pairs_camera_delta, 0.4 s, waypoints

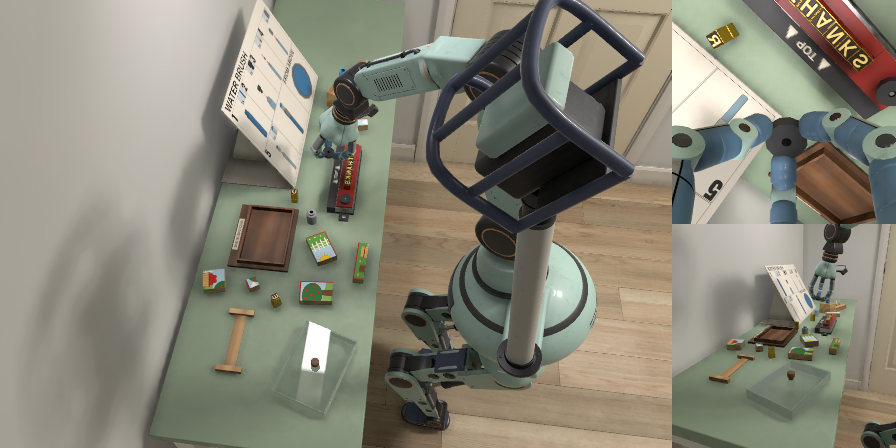R -17 -175 1464, -24 42 88, 5 91 -42, 22, tips 0 -17 146, 17 10 146, -17 10 146. Base. Camera 1243, 0 -57 -82

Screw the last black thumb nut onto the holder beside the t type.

position x=+53 y=-49 z=+83 rotation rx=-6.0 ry=+4.6 rz=-17.6 grip=-14 thumb thumb_x=+0 thumb_y=+7 thumb_z=-3 index index_x=-11 index_y=-6 index_z=-5 middle middle_x=+9 middle_y=-5 middle_z=-4
